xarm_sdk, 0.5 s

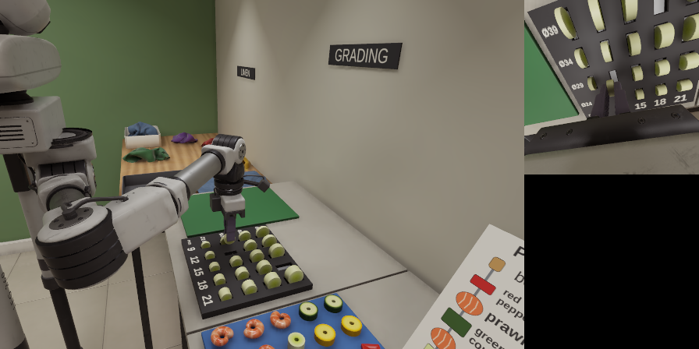R 589 -112 67, 0 0 -100, -1 -100 0, 11. Base. Camera 408 -770 492, 35 87 -36, 93 -36 3
arm.set_servo_cartesian([589.3, -111.7, 67.4, -179.8, -0.2, -0.7])
arm.set_gripper_position(86)
base.move(0.0, 0.0, 0.0)

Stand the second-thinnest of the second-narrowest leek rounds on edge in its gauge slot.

arm.set_servo_cartesian([589.4, -117.9, 55.0, -179.7, -0.2, 0.5])
arm.set_gripper_position(73)
base.move(0.0, -0.1, 0.0)
